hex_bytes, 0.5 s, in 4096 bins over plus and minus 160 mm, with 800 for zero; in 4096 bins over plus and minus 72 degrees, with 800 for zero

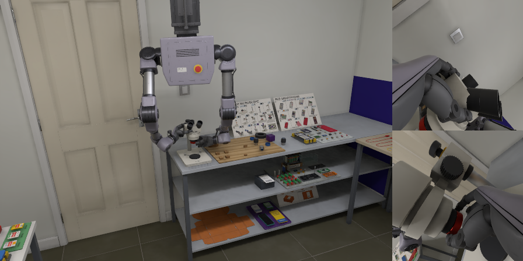R -48 729 1852, -77 0 -64, -64 13 76, 28, tips 15 17 124, 23 76 125, 5 44 64, -12 42 57, -27 39 52. L -81 620 1840, 95 -11 29, 31 18 -93, 74, tips 15 -5 125, 25 -97 126, 5 -91 126, -12 -43 56, -28 -40 51. Base. Camera 1639, -2 33 94, 100 5 0

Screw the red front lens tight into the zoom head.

80D8107F8A577AE802DCA8078397F57FF7D27F880080C7F57FD80C7F27FD80C7F480080080080080080061A8008008007FC80C8008008107FF800800800800800800800800800
